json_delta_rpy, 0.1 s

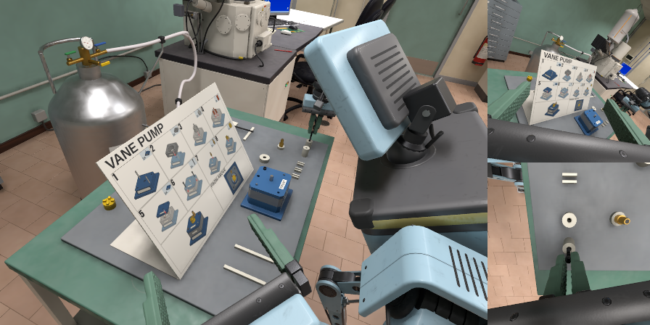R 363 -325 93, 0 0 -100, 97 23 0, 8. L 389 416 331, 71 -68 -16, -62 -72 32, 110. Base. Camera 312 562 588, 25 -74 -62, -92 -38 9

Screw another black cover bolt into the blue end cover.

{"right": {"position": {"x": 0.5, "y": 6.3, "z": 10.7}, "rotation": {"roll": -0.2, "pitch": 0.0, "yaw": 2.7}, "grip": 0.00}}
